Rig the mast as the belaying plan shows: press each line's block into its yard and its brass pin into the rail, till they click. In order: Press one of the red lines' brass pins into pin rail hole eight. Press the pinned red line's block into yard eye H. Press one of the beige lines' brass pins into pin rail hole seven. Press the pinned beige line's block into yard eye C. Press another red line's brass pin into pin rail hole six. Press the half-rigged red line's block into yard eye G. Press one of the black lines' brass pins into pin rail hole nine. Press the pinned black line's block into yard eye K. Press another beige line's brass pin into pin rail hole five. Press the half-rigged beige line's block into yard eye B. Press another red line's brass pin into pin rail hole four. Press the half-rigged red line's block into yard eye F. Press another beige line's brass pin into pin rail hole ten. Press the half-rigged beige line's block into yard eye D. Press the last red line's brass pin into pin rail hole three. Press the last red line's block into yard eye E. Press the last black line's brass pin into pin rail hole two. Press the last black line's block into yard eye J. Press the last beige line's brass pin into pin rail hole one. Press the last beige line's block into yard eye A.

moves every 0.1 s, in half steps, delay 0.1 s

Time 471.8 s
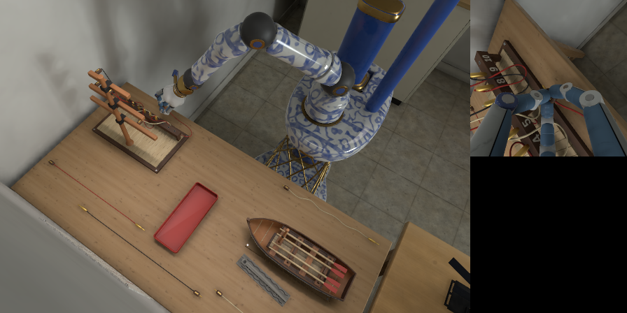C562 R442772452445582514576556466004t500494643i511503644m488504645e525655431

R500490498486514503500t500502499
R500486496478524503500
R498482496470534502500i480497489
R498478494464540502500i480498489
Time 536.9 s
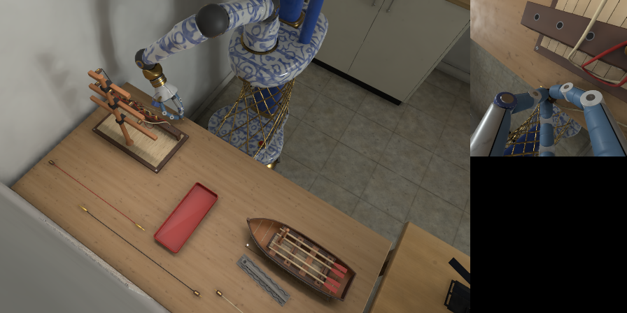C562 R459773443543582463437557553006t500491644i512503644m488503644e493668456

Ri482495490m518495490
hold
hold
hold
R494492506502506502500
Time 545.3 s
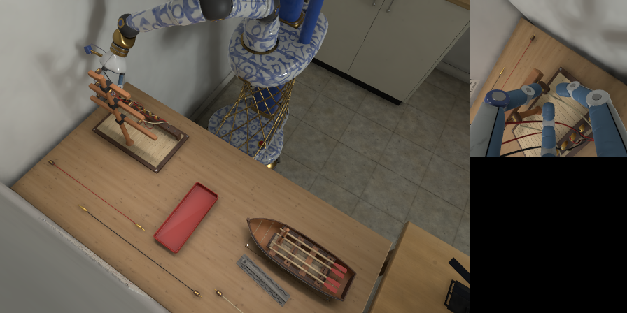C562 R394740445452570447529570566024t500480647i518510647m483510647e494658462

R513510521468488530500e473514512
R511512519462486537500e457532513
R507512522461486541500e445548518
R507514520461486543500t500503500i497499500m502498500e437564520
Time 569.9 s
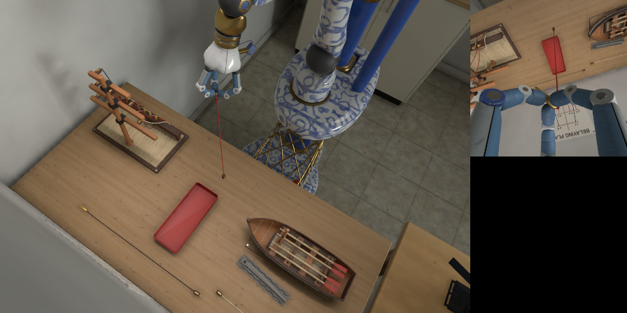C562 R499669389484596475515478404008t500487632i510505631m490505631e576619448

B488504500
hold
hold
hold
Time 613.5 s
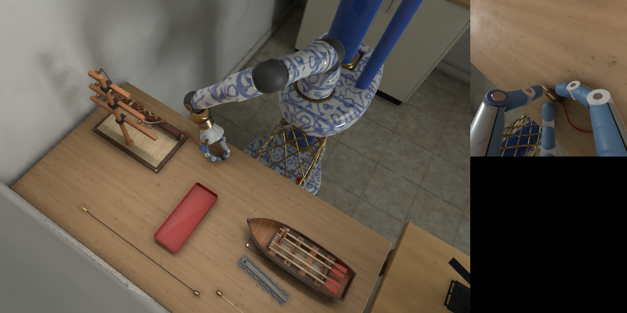C562 R504779401542583462439556555024t500481645i519509646m482510646e534671405

Rt500498501
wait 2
R500496500
R500492500
R496484504
R492476507
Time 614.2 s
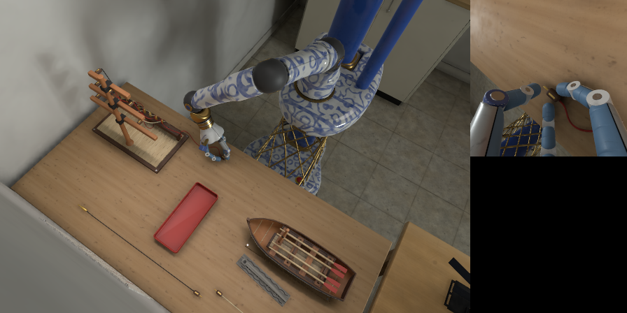C562 R504778401542583462439556555026t500479646i518510647m482510646e534670406

R487466513
R481460517
R477460522
R476460524
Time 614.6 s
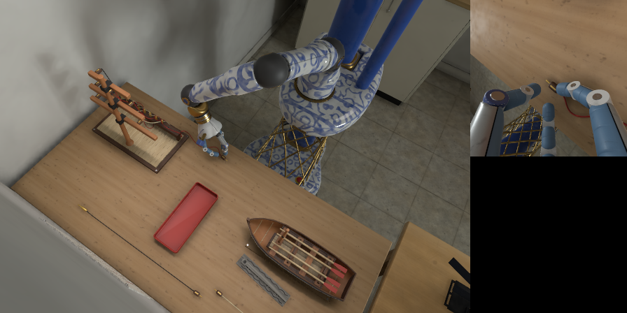C562 R501771404542583462439556555026t500479646i518510647m482510646e534666409

R477468522
R483478515
R489490509
hold
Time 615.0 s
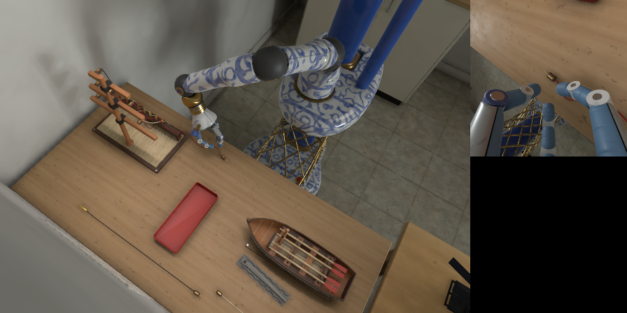C562 R497765408542583462439556555026t500479646i518510647m482510646e533665411

R498500502
hold
hold
hold
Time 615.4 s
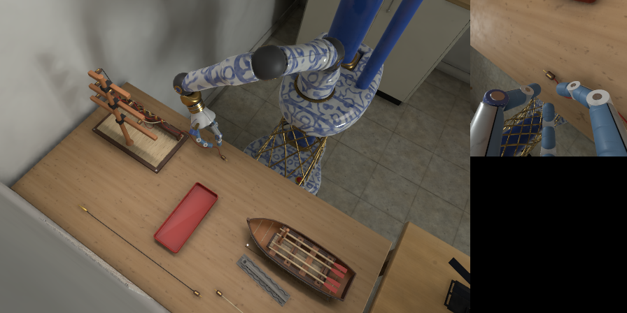C562 R496765408542583462439556555026t500479646i518510647m482510646e532665412

R506510496
R511522489
R521538483e503522482
R525548478500498500500
R526550476
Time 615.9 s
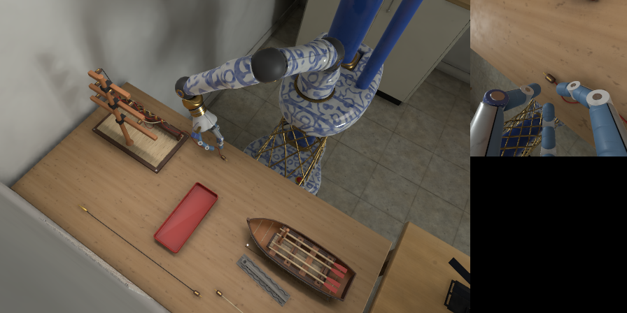C562 R499771406542583462439556555026t500479646i518510647m482510646e533669408

R525542478
R519532485
R511522489
R506516496
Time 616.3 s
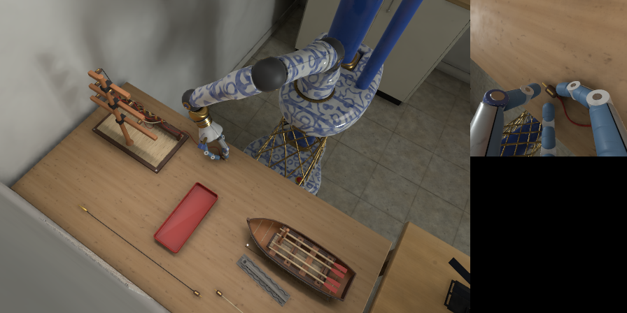C562 R504779402542583463438556555026t500479646i518510647m482510646e533672406

R502510498
Ri500502501
Ri500504501m499503501
Rm499504502
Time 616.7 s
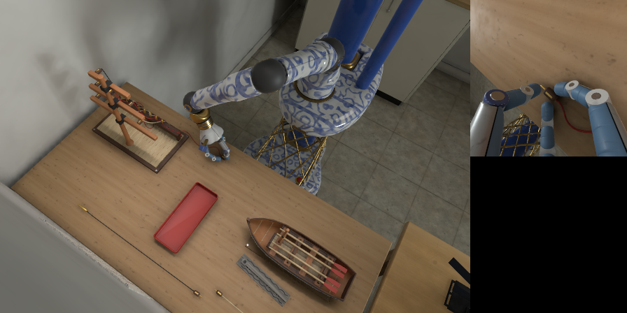C562 R504780402542583463438556555023t500479646i517507645m483508645e533672406

Ri502506502m498505502
Rt500503500i499503501m500503502
R502508498t500505500i497501501m503501501
R502510498t500505500
R502510498t500505500i497501501m503501501
Rt500505500i497502502m502502502
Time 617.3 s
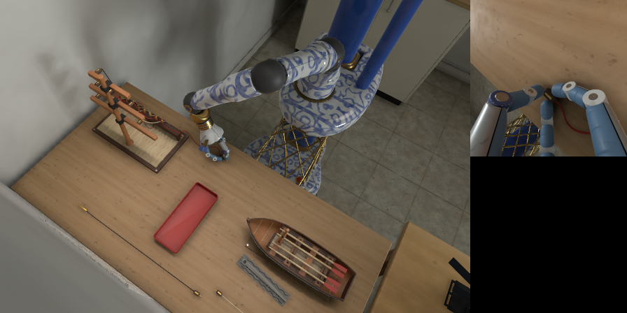C562 R504781402542583463438556555014t500485647i514504645m486504645e533673406

Rt500505500i501505502m498505502
Rt500503498i497502499m503502499
Rt500508495i490498495m510498495
Rt500503497i494500498m506500498
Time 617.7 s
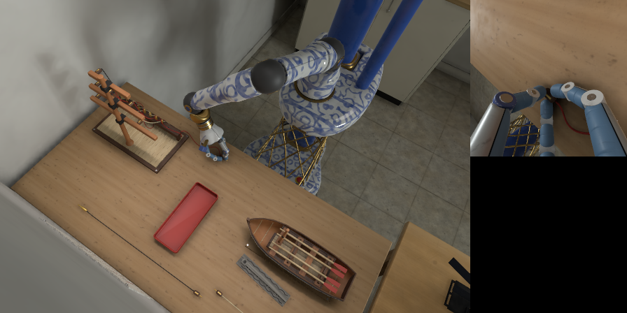C562 R504781401542583463438556555010t500488646i513504644m487504644e533673406

Rt500502499
hold
R500502500t500503499i493500498m506500498
R500498500t500504498i492500497m508500497
R500490500t500505498i491499497m509499497
R500480500t500505498i490498496m510498496
R500468500i488496494m512496494
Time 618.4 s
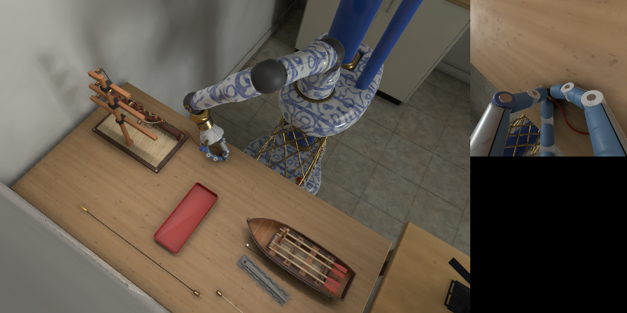C562 R504780401542583463438556555007t500491644i512504645m488505645e534671406

R500462500i487496493m513496493e512478499
R500466500t500502499i485496492m514496492e512482497
R500474500t500505497i487496493m513496493
R500486500t500505497i486496493m514496493
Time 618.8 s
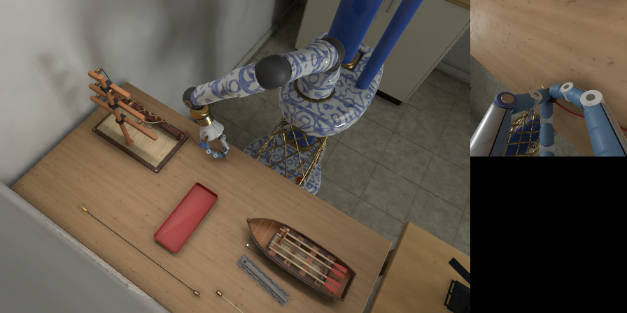C562 R504774401542583463438556555005t500493643i512503644m488503644e536668406

Rt500505497i485495492m515495492
Ri484495491
hold
hold
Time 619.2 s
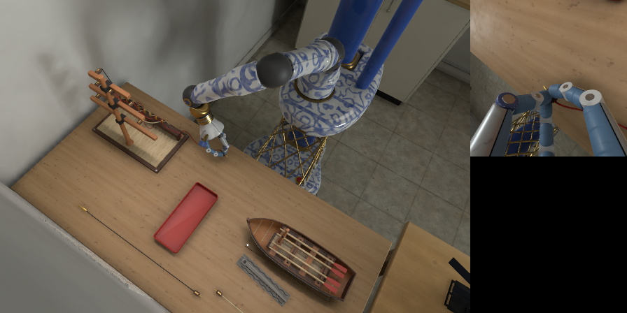C562 R504772401542583463438556555003t500496641i512501644m488502644e536666406

Ri485498492
Rt500505498i484497492m516495492
hold
Rt500504498
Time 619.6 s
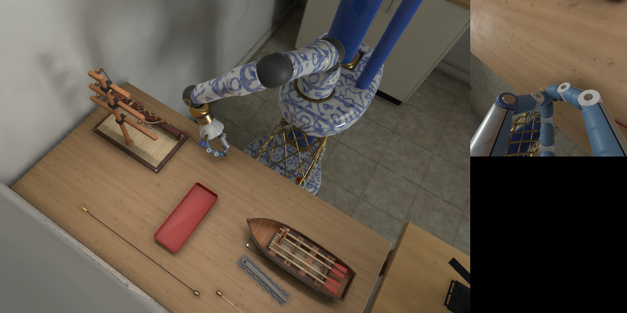C562 R504772401542583463438556555000t500497641i510500643m489503644e536666406

Rm515494491
hold
R500506500
R500512500t500501499i487499494m512496493
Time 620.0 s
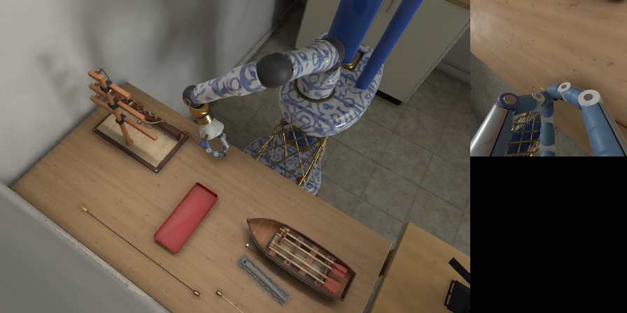C562 R504772401542583463438556555000t500497641i511500644m490503644e536667406

R500522500t500495502i495504499m504500498
R500528500t500492503i500506501m500503500
R500528500t500493503
R500524500
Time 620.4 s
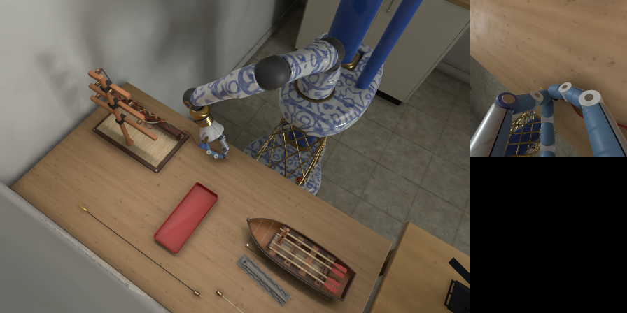C562 R504777401542583463438556555005t500492644i511504645m490505644e534670406

R500518500t500504499i493497497m507497497
R500512500t500511495i486493492m513492492
Rt500511494i484493491m515493491
Rt500508496
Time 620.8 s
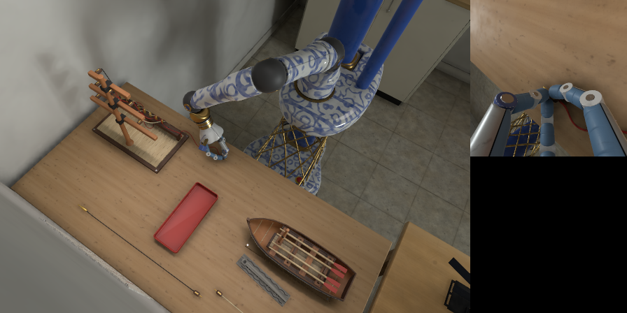C562 R504780402542583463438556555002t500494643i511502644m490502644e533672406

Rt500501500i491500497m508499497
Rt500495503i499504501m501504501
Rt500495502
hold
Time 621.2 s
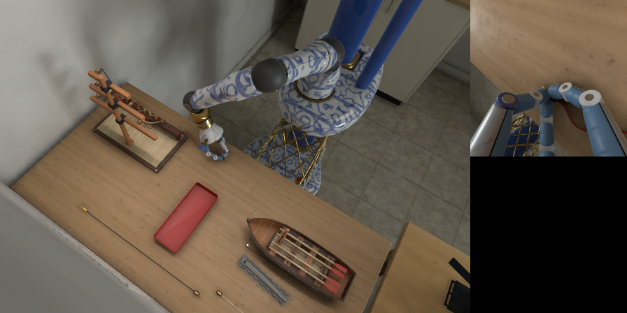C562 R504780402542583463438556555005t500491645i511502644m489503644e533672406

Rt500501499i495502499m504501499
Ri496501499
Rt500497500i500504500m500503500
Rt500490502i505507502m495506502
Rt500488502i507508503m492508503
Ri507509503m492508503
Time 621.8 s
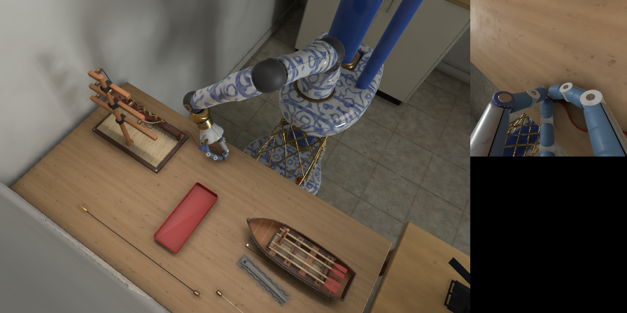C562 R504780401542583463438556555014t500485646i514505645m487506645e533672406

Rm495504502
hold
R498502500i503503501
R498504502i503504502m496504502
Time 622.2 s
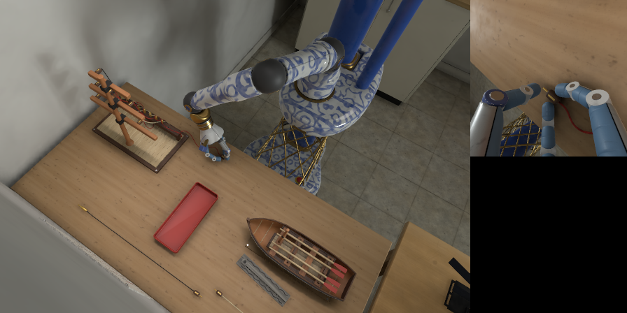C562 R504780401542583463438556555024t500479646i517509646m483509646e533672406

R498508502
R500508500i503505502m496505502
R500508500i504506502m496506502
Ri504507503m496507503
Ri504508503m496508503
Rm496509503
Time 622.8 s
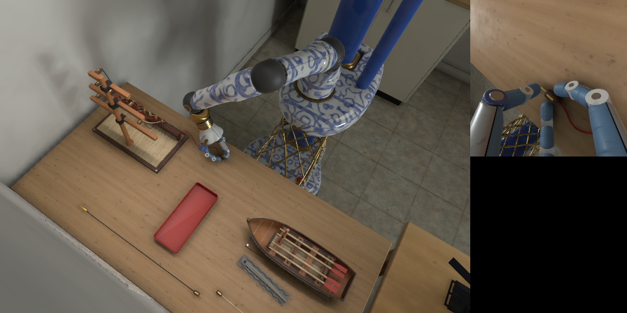C562 R504781401542583463438556555023t500479646i517507645m483507645e533672406

R500504500i505509503m495510503
R500500500i505510503m495511503
R500498500i505510504m495511504
R496498502
R496504504i505508503m495509503
R496510502
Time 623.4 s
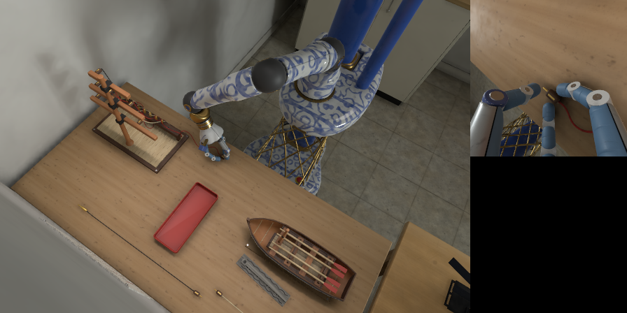C562 R504780401542583463438556555027t500479646i518511647m481511647e533672406

R498512502
hold
R500510500m497510502
R500510500
hold
Rt500504500i496501501m504502501
Ri496499500m504500500
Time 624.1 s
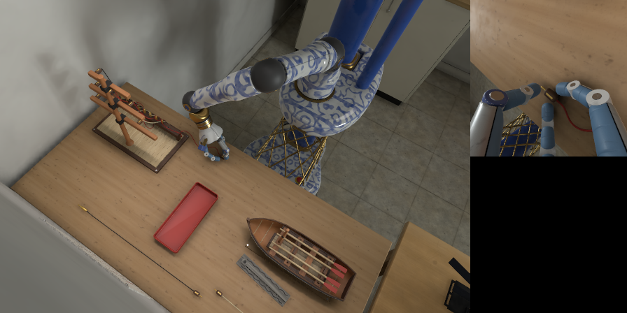C562 R503780402542583462438557555026t500479646i519509646m481509646e533672406

Rt500504500i495499500m505500500
R502508498t500504500i495500500m505500500
Rt500504501i496500501m504501501
Rt500504500i496501501m503501501
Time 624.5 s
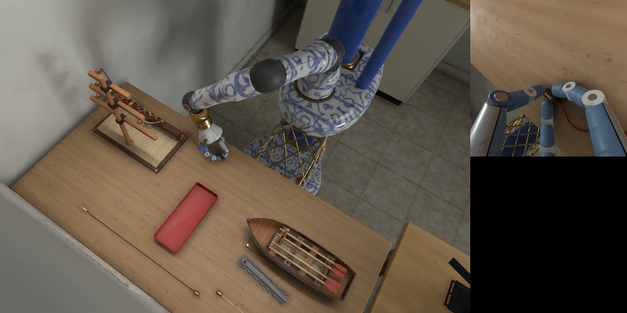C562 R503781402542583463438556555014t500485646i513505646m486505645e532673406

Rt500505500i501504501m499504501
Rt500505500
Rt500501500i498502500m501503501
Rt500504497i491498497m508498497
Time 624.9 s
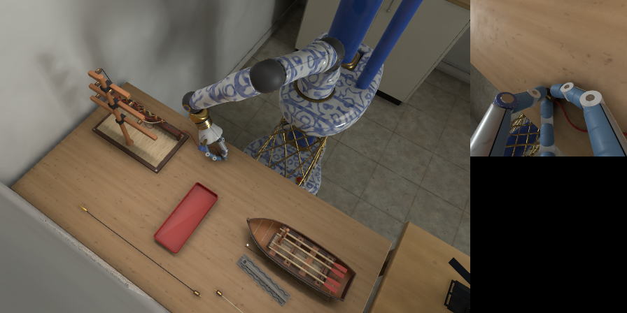C562 R503781402542583463438556555009t500489646i512504646m487505646e533673406

Ri491497497
Rt500504497i491497496
Rt500504498i490498496m510498496
Rt500505498i489497495
Rt500506497i488497494m512497495
Rt500507497i487496494
Rt500508496i486496493m514496493
Ri485495492m515496493
R500502500t500509495i484495491m516495492
R500498500
R500492500t500510494i482494490m518494490
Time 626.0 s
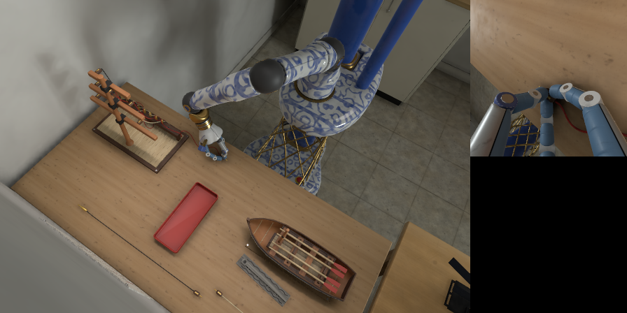C562 R503781402542583463438556555007t500490645i511503645m488504645e533673406

R500484500t500511494i482493489m519493489
R502474500e510486497
R502466500e512482497
R500464500
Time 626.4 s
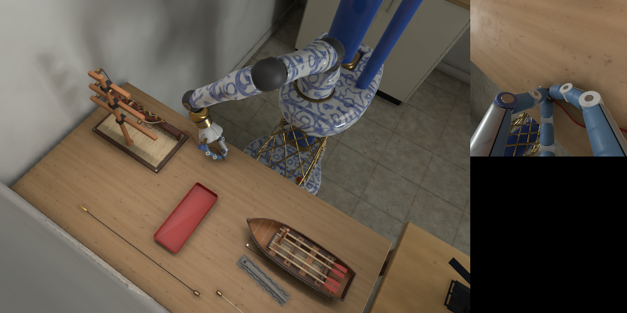C562 R503777402542583463438556555007t500491645i511504645m488504645e534669406

R500468500
R500480502
Ri481493489m520494489
R500498500
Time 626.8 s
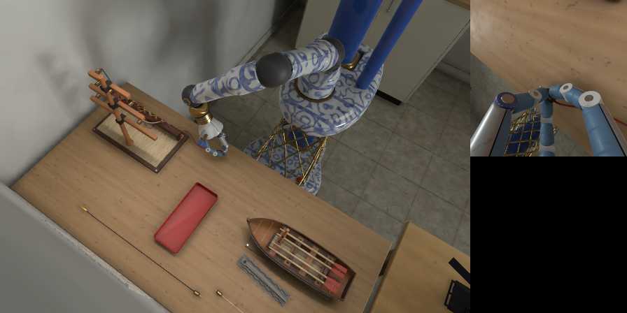C562 R503771402542583463438556555007t500491645i511504645m488504645e536666407

hold
hold
R492492505500504500500
R485482509502512502500
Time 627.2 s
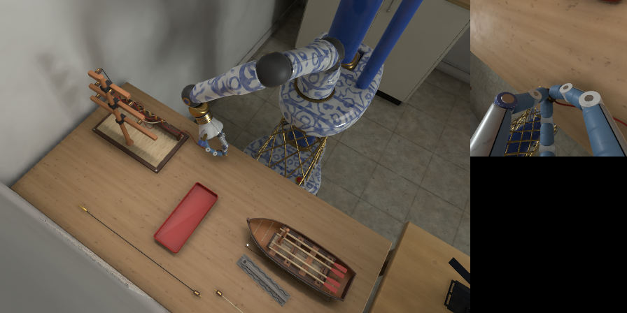C562 R503771402542583462439556555006t500491645i511504645m488504645e536666407

R471466514506522504500
R461454519508532503500
R449440523508542503500
R442432526506548506500e515464517
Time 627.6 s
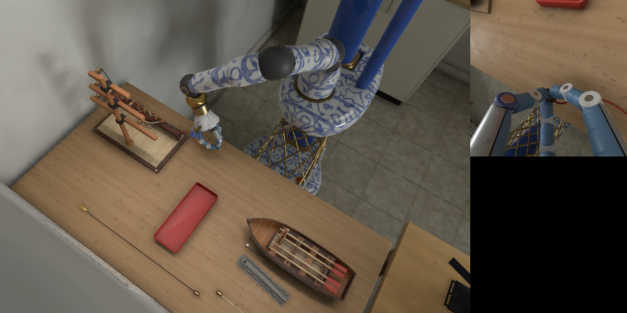C562 R496764405533585459448552568006t500491645i511504645m488504645e537662409

R436428528506552506500e515464517
R436426530504554504500i481494489m521494488e515466517
R436426530502554504500
R438428530500552504500
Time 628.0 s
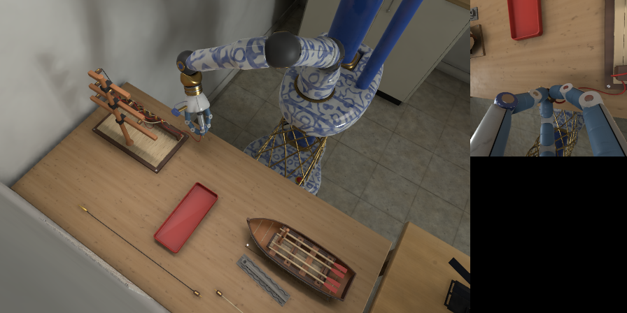C562 R481746412511588453480548586006t500491645i511504645m488504645e540652414

R436428528498552504500
R436428528494554502500
R436426528492554503500
R436428528490552503500e507482514
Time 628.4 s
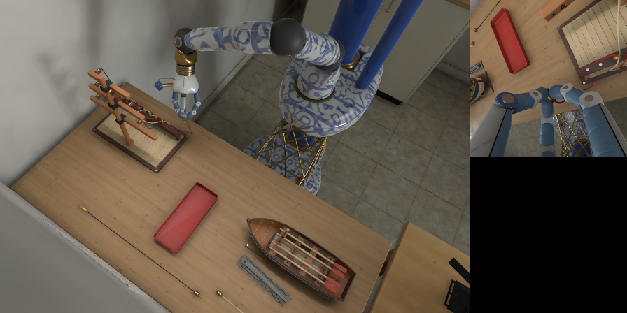C562 R466731418490586450513551585006t500491645i511504645m488504645e542647419

R438432526488550503500e505488512
R439436522488548503500e503490510
R447448512488538503500
R452464499490530503500
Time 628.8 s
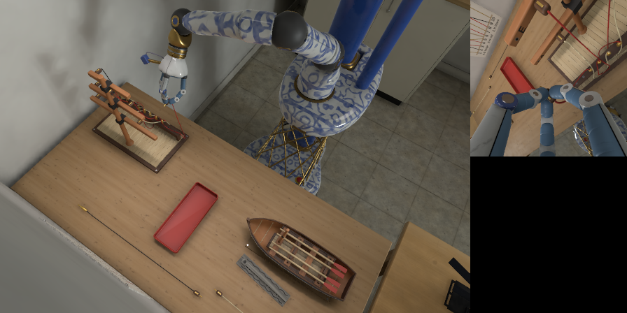C562 R453718422472582450539558572006t500491645i511504645m488504645e543645421

R459486483494518502500
R466498472496510502500
R474506470
R480510471500502500500
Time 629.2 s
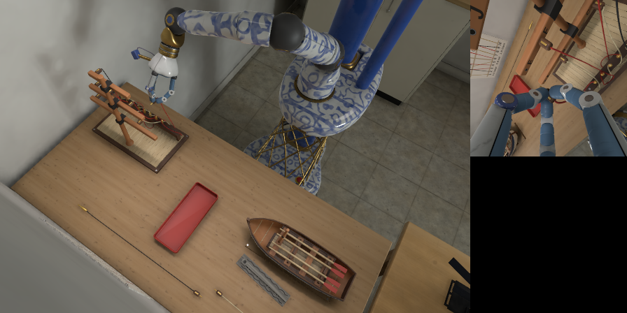C562 R446716417467580450545560566006t500491645i511504645m488504645e541647420

R486508477
R493504486t499510495i480494489m522495488
R498502494
hold
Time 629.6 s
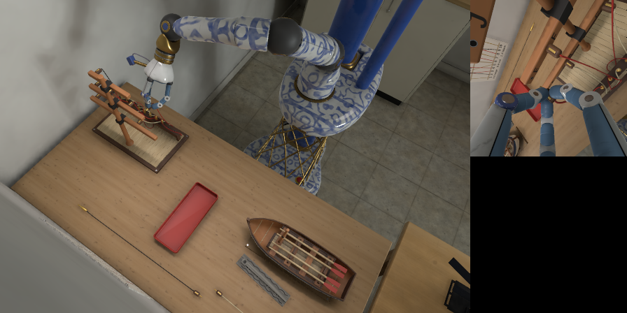C562 R444717414466580451545560566006t500491645i511504645m488505645e540649419

hold
hold
hold
hold
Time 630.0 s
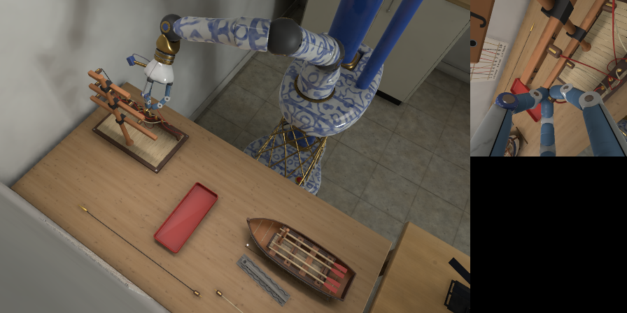C562 R444718414466580450545560566006t500491645i511504645m488505645e540649419

hold
hold
hold
hold
R496498494504500506500
